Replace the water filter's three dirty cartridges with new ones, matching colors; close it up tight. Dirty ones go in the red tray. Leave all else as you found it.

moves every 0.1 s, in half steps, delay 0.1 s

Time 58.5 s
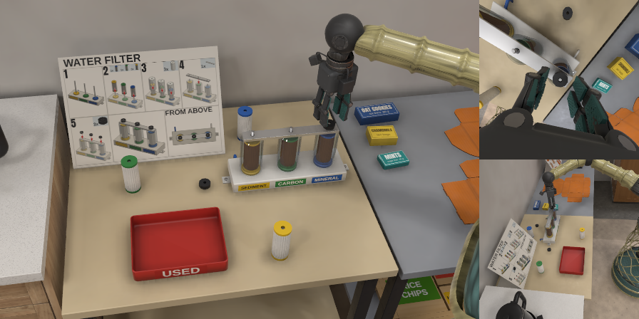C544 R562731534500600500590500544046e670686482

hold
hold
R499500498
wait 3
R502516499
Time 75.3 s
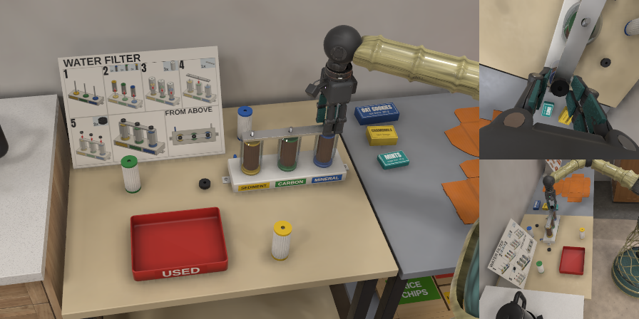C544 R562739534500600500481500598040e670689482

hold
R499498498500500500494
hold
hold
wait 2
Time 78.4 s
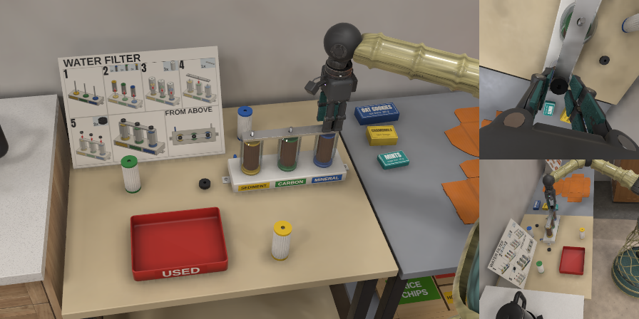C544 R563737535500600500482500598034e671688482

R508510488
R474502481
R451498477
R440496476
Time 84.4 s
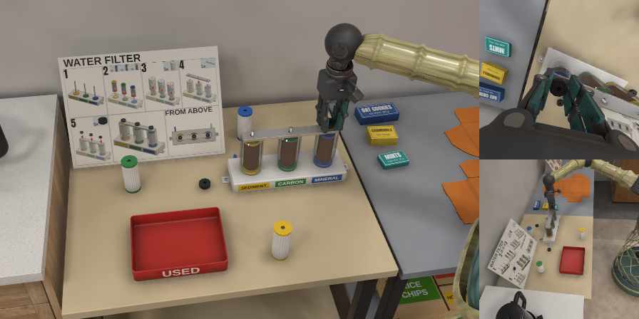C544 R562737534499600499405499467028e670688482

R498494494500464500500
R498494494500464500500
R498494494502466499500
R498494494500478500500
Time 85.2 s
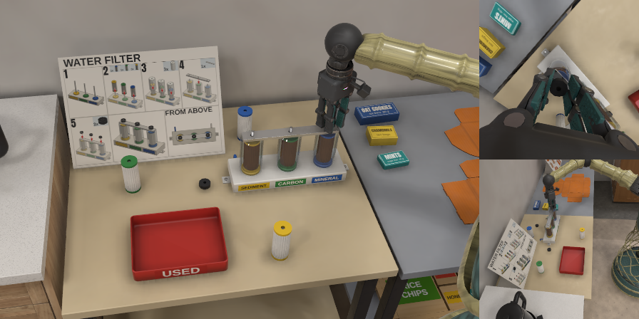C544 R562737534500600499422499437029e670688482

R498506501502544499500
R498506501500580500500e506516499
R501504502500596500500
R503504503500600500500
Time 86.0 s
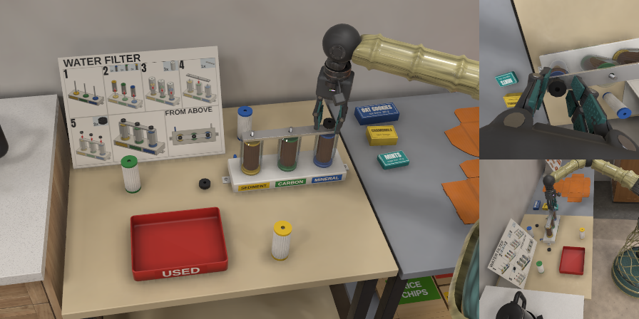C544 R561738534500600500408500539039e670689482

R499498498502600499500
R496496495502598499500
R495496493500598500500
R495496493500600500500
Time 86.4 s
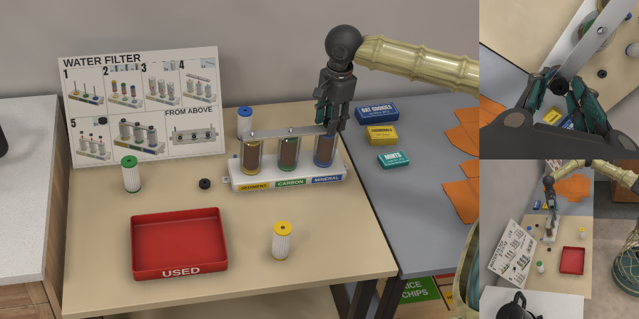C544 R562738535500600500469500595039e670688482

R498498494499600498500
R498498496499600498500
R499500498502598499500e501510502
R500500500502586499500
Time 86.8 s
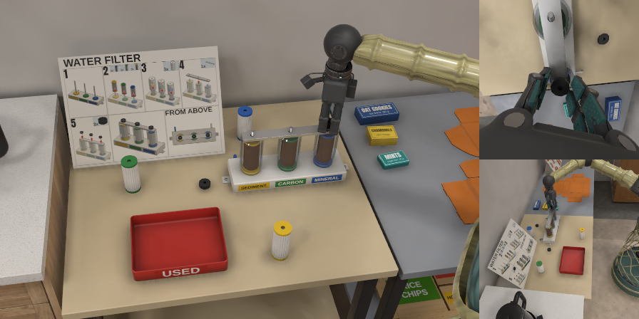C544 R562738534500600500535500594039e670687482

R503502501500572500500
R503502503500544500500
R503502503500516500500
hold
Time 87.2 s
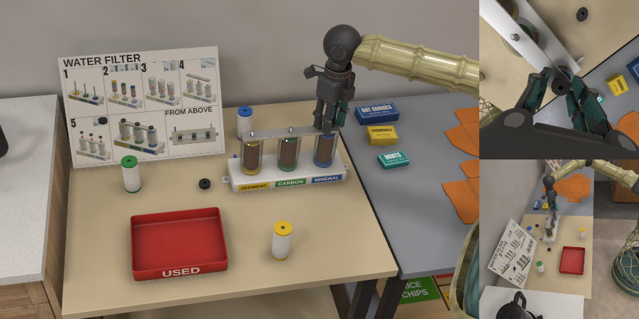C544 R562738534500600500578500563039e670688482

R497496497500500500477
hold
hold
hold
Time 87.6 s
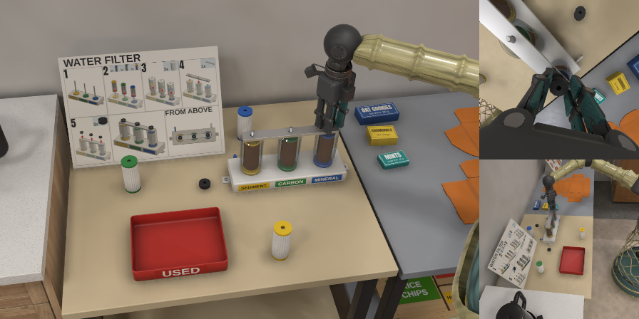C544 R562738535500600500578500563029e670688482

R499498498500498500500
R499496498500486500500
R499492498500470500500
R499490498500444500500
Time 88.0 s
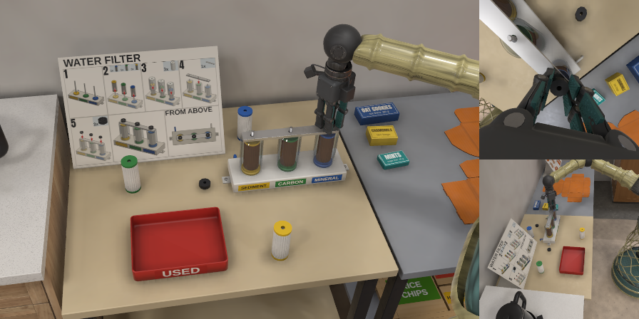C544 R562738535500600500575500566028e670688482

R499490498501418502500
R499490498501404502500
R498490496500400500500
R498490496501400502500
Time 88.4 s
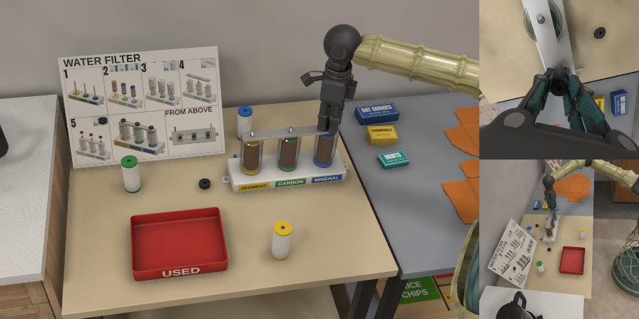C544 R562738535500600500528500596028e670688482

R498490496501400502500
R498490496500400500500
R498490496500400500500
R498490496498400501500
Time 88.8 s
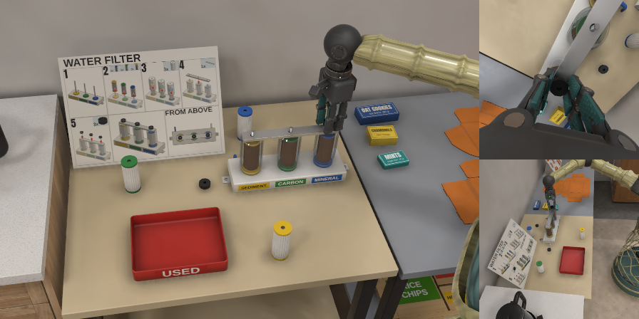C544 R562738535500600500454500589028e670688482

R498490496498400501500
R498490496498400501500
R500490496500400500500
R500490496500402500500e504508498
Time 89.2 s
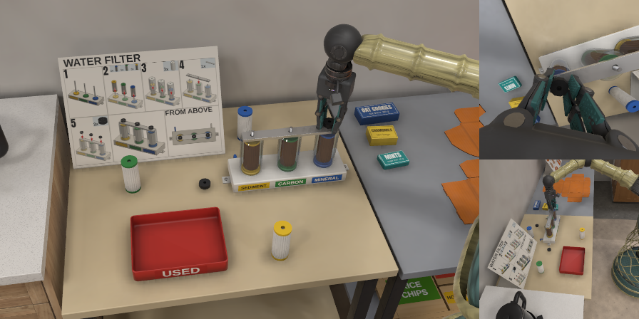C544 R562738535500600500405500532028e670688482

R500490496500408500500e502508499
R498498496500418500500e501512502
R498502496499444498500
R501504497499476498500
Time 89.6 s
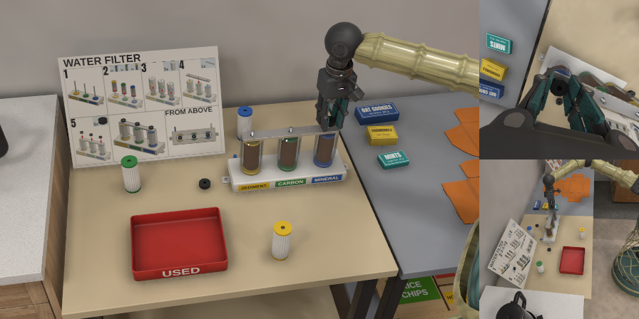C544 R562736535500600500409500459028e670689482

hold
R501504497498500501500
hold
hold
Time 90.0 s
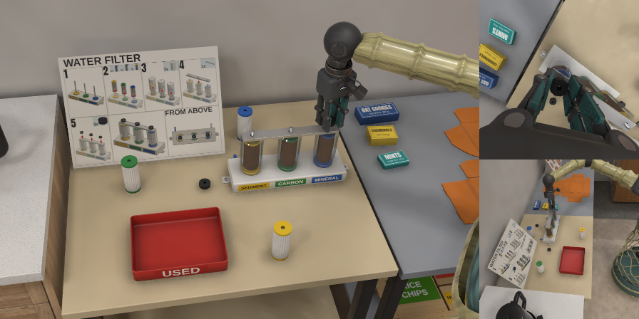C544 R562737535500600500411500454028e670689482

R501496497500506500500
R501484497500510500500
R499470509500530500500
R497462528500558500500
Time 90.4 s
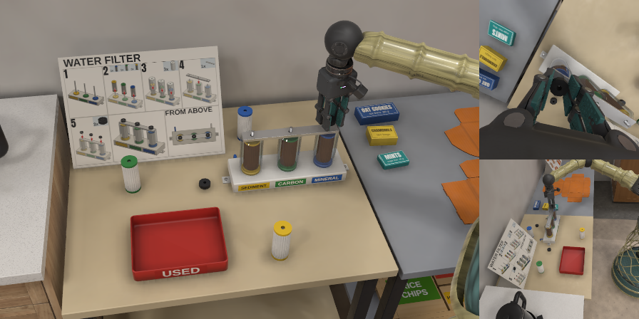C544 R562735535500600500410500457028e670689482

R495482550499574498500
R493520570499576498500
R493548581500572500500
R493560581503568501500
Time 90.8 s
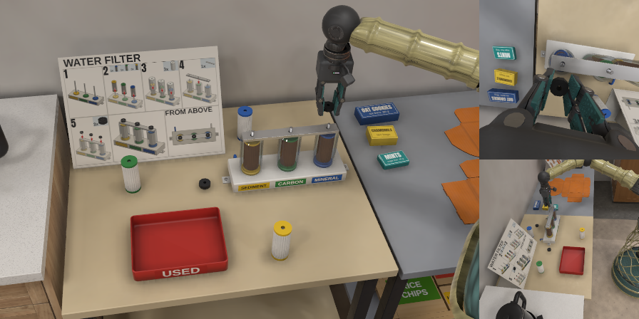C544 R561732545500600499400500506028e664685484

R495564574504570500500
R495570565504572498500
R493576555502572499500
R494584546503574501500
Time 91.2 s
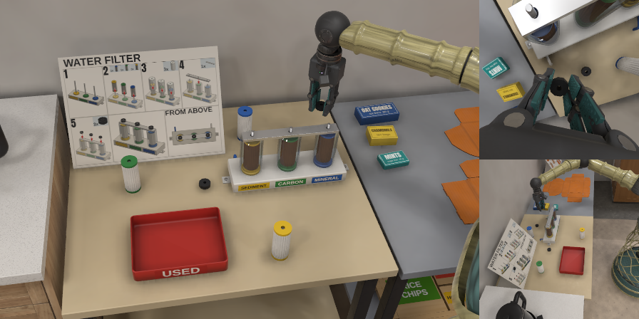C544 R560747562500600499417501556028e655683488

R495588535504574500500
R497592523502572499500
R497584514502562499500
R499570507503548501500
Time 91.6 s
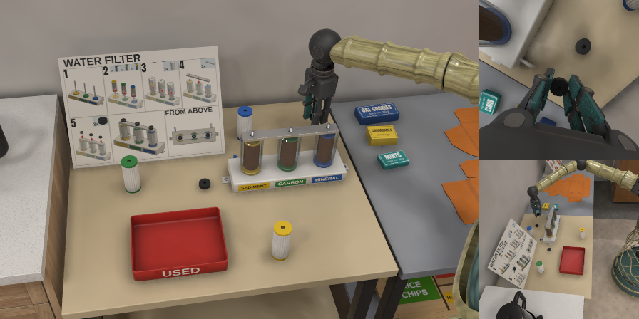C544 R559766571500600499459501591028e647686491

R499550498503532501500
R500532496502516499500
R498516496
hold
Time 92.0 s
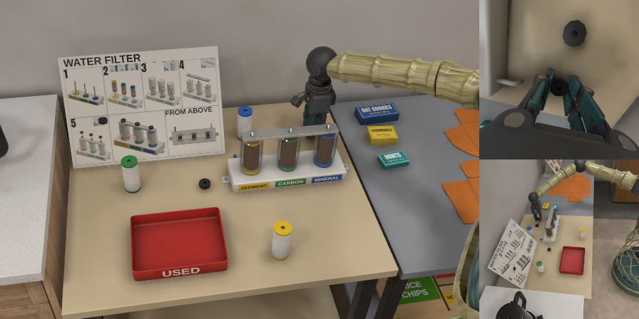C544 R559778572500600500484500599028e644688492

hold
hold
R499500498500500500518
hold
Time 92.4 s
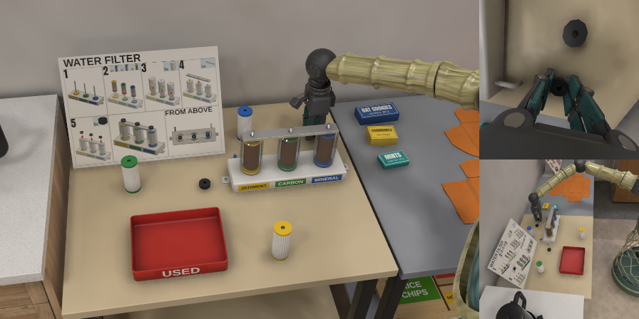C544 R559779572500600500484500599028e644689492

hold
hold
hold
hold
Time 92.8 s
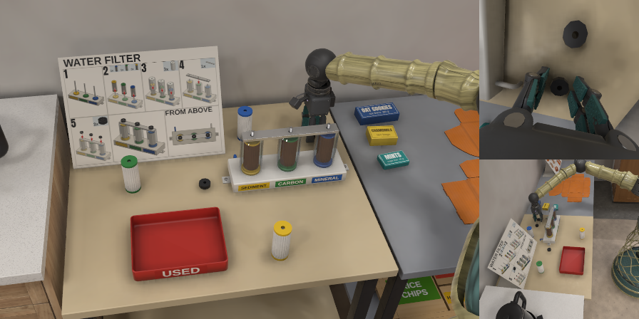C544 R559779571500600500484500599046e644689492

hold
hold
R503500501
hold
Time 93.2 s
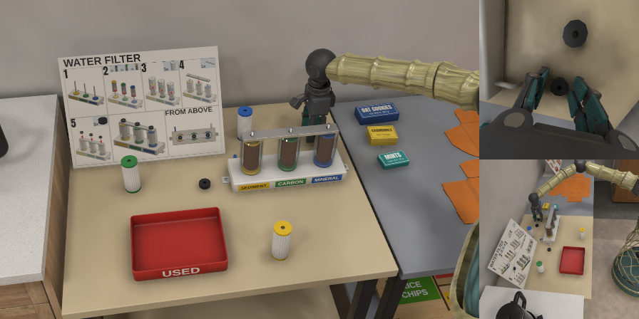C544 R559779572500600500484500599046e644689492

hold
hold
R499470498
R499440498
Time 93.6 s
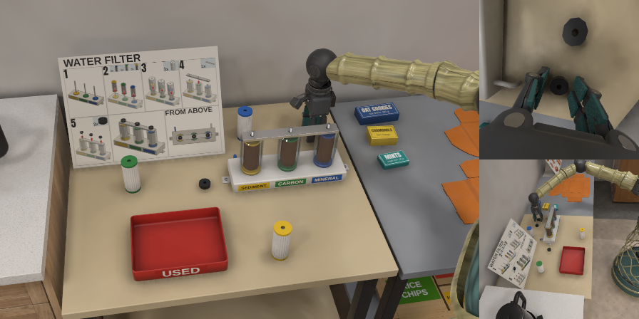C544 R559779572500600500484500599046e644689492

R499412498
R498400494
R490396487
R485398476e510482493
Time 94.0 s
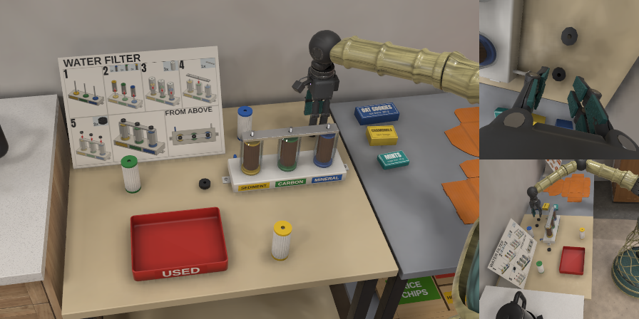C544 R559762572500600501485499599046e647684490

R478404459e512484493
R469416444e511478491
R460432428
R455450415
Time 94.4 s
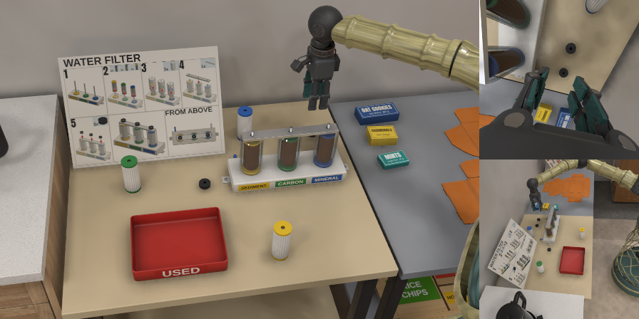C544 R554740562500600501485499599046e650678488

R452468408
R449480407498500501500
R451488410
R458494418
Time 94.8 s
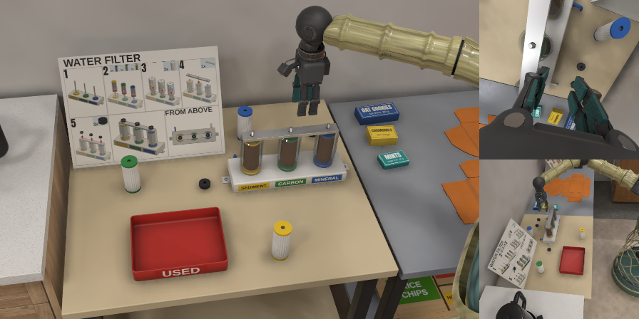C544 R543733543500600501485499599046e651675487

R469498437
R481500460
R489500479
hold
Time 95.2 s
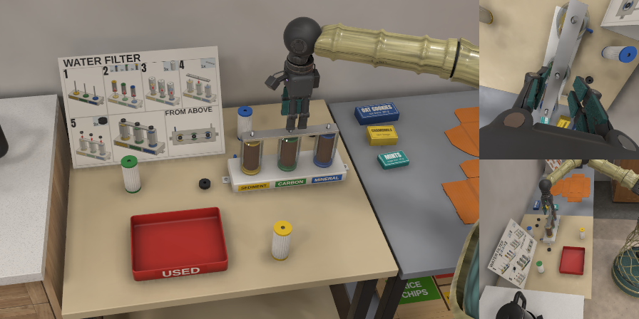C544 R538732531500600501485499599046e650674487

hold
hold
hold
hold
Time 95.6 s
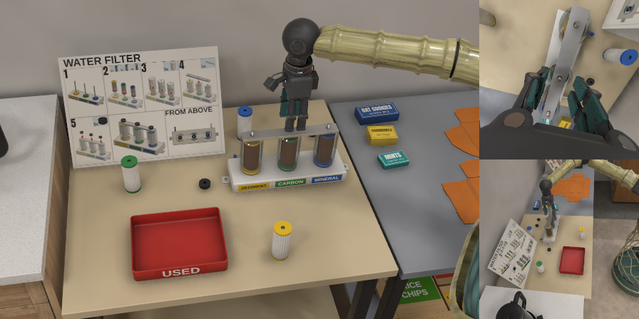C544 R537732531500600500485500599046e650674487

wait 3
R499498498
R498498496
hold
hold
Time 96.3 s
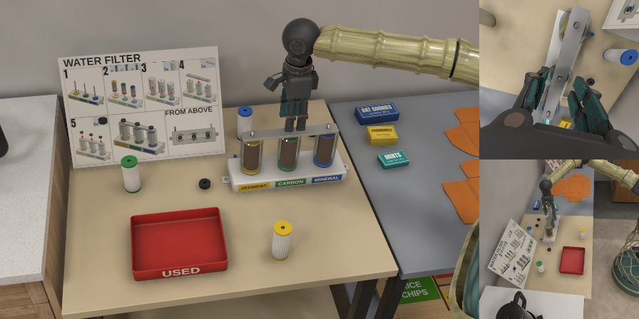C544 R537732530500600500485500599046e650674487

hold
R497518499
R497538499
R497542499
R499534498
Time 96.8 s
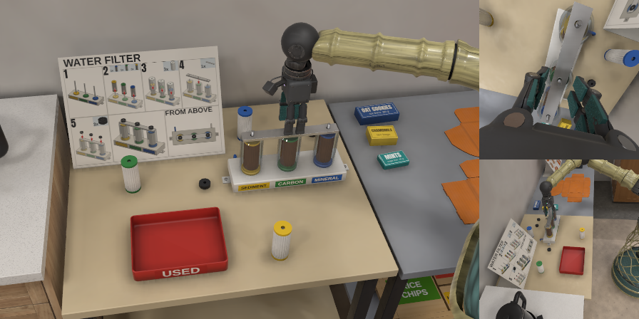C544 R537736530500600500485500599046e650675487

R501518497
hold
hold
R500498500500498500472
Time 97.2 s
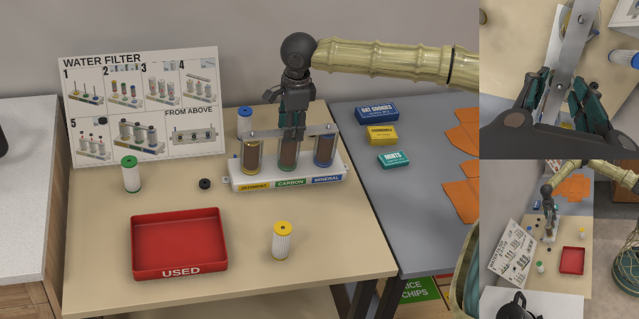C544 R537741530500600500485500599046e650676488

hold
hold
R499500498
hold
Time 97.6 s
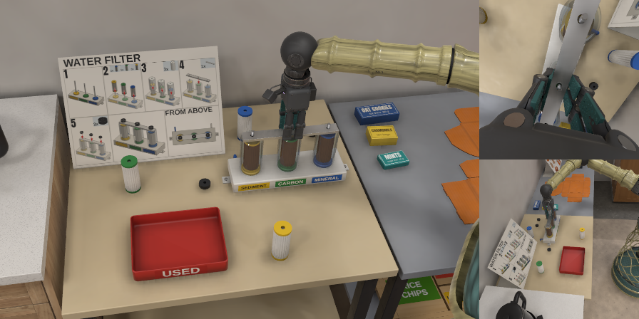C544 R537741530500600500484500599029e650676488

hold
R499486498
R498470496
R499442492
R501424482
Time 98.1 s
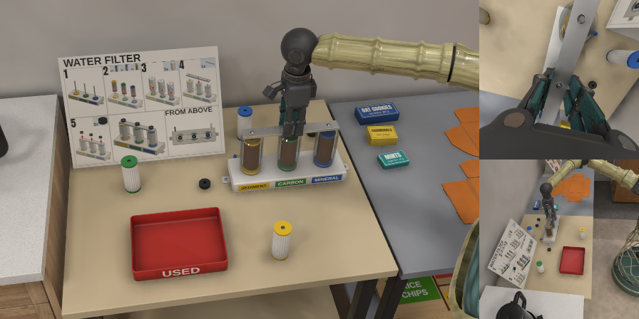C544 R537737530500600500484500599029e650675487

R508448453e521498493
R515488428
R517532423
R516558426
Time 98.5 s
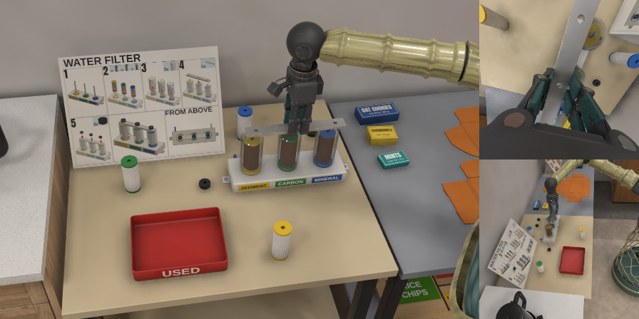C544 R539730519500600501484499599029e654674486

R515570428
R515570428
R517570428
R515570428
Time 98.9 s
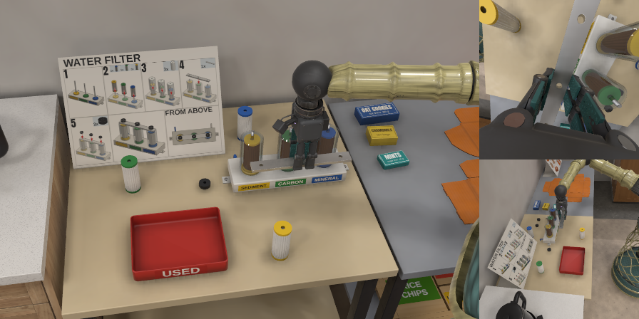C544 R542745504500600501484499599029e661681485

R515570428
R515570428
R514574435
R512576447
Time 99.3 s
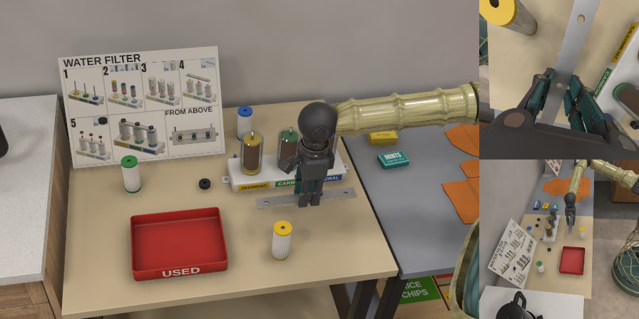C544 R546764487500600501484499599029e665687484

R507568466
R503558481
R502540490e497514503
R501524497
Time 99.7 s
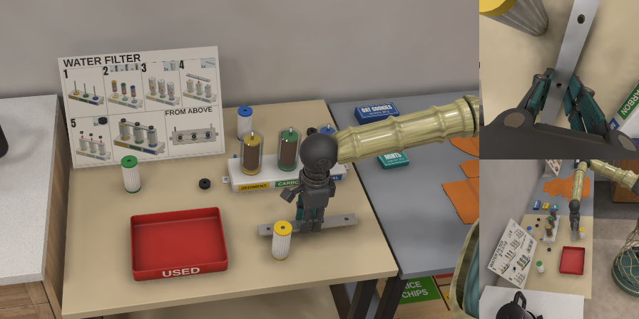C544 R547776482500600500484500599029e664689485

R500510500
hold
hold
R499498498500500500518
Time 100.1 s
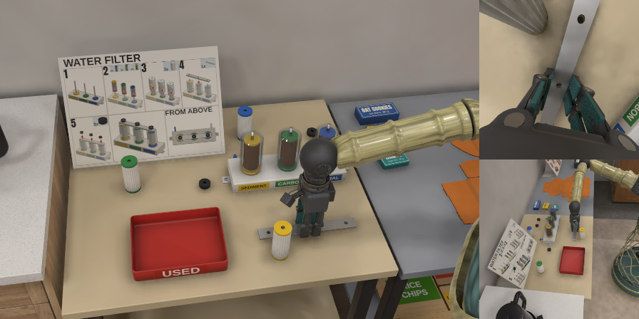C544 R547779482500600500484500599029e664691485

hold
hold
hold
hold
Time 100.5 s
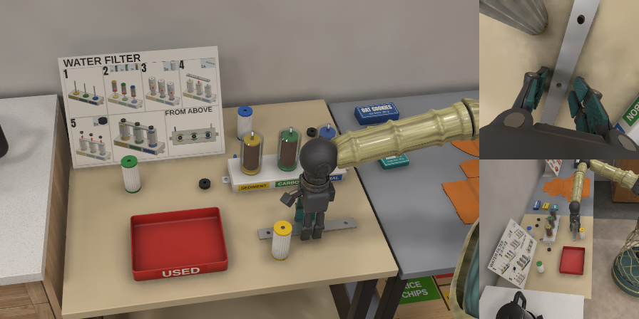C544 R547778482500600500484500599048e664691485

hold
R499474498
R499444498
R499420498
R500406500
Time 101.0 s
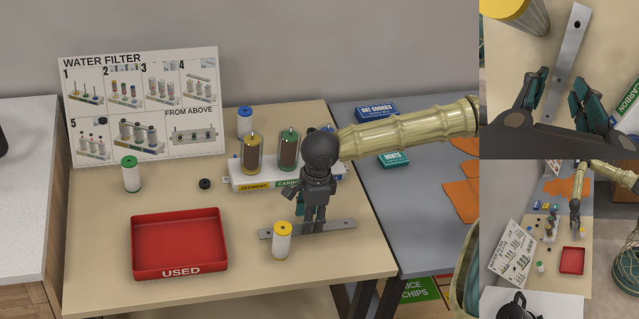C544 R547770482500600500484500599048e665690485

R500400500
R498400501
R492400508
R485402515
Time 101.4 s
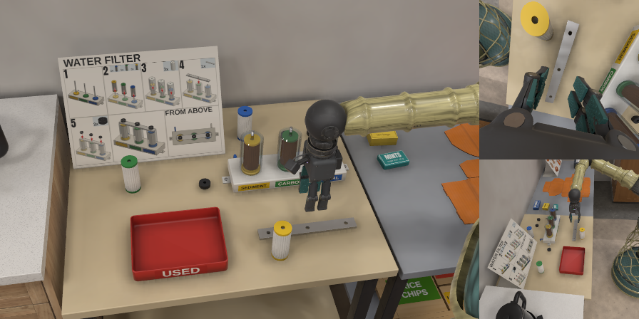C544 R547749482499600500484500599048e668686483

R472414532
R460426548499500498535e458458509
R448450561e445460513
R439474570
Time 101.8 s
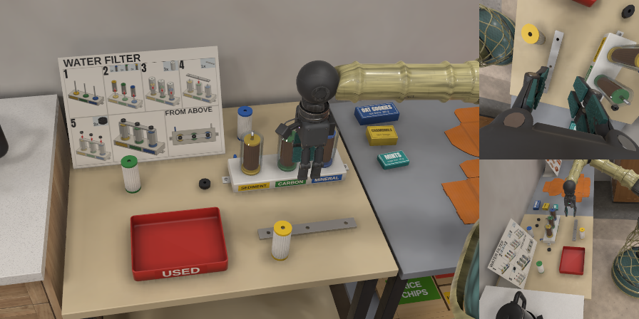C544 R540731491500600500484500599052e662678484

R436494575
R435508576
R436516575
R436518575
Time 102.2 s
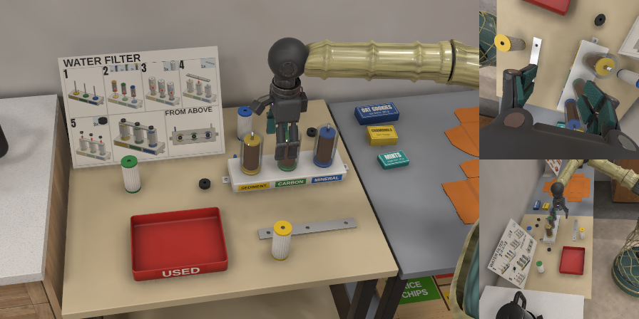C544 R526730507500600499484501599083e647670487

R438518574
R444518568
R457514551
R469508535
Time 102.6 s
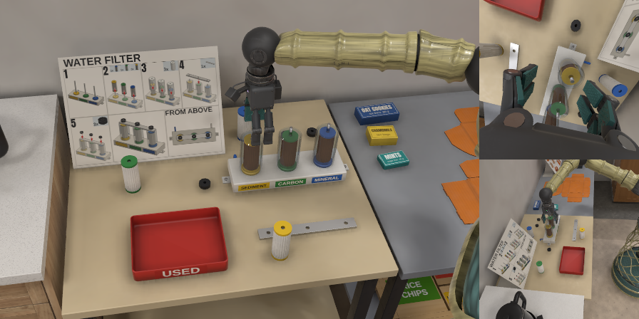C544 R514734522501600498484502599083e631667489

R486504517
R495502504503502501500
R500500500
hold
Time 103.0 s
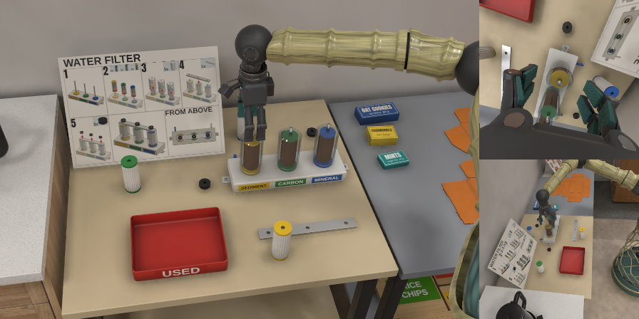C544 R511735526500600499484501599083e626666490

hold
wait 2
R503522501
R506546504e505524507
R506562504
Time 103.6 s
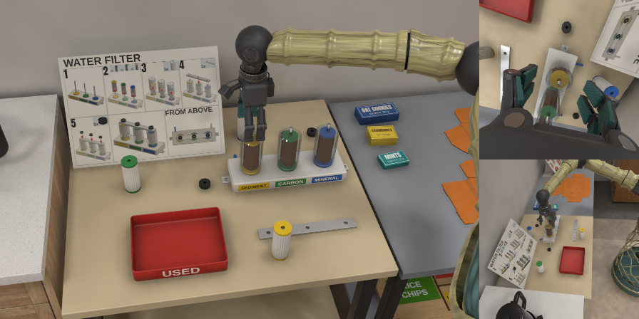C544 R511738526500600500484500599083e626669491

R503562501
R501554497
R500540496
R499522498
